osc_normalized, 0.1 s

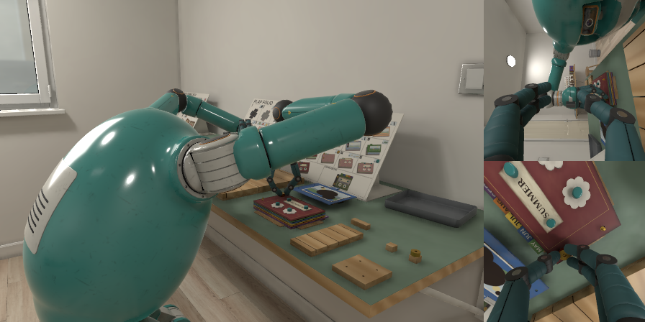R 409 -62 44, 0 1 -100, -82 57 1, 7, tips 0 -15 145, 12 8 145, -12 11 147. L 413 131 175, -55 -83 3, 6 -8 -100, 39, tips 0 29 146, 12 -28 146, -12 -28 147. Base. Camera -255 -822 378, 55 80 -24, 83 -56 0

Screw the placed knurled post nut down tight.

[0.002, 0.002, -0.003, -0.001, 0.005, -0.325, 1.00, 0.000, 0.000, 0.000, 0.000, 0.000, 0.000, 0.000, 0.000, 0.000, 0.000, 0.000, 0.000, 0.000, 0.000, 0.000, 0.38, 0.000, 0.000, 0.000, 0.000, 0.000, 0.000, 0.000, 0.000, 0.000, 0.000, 0.000, 0.000]
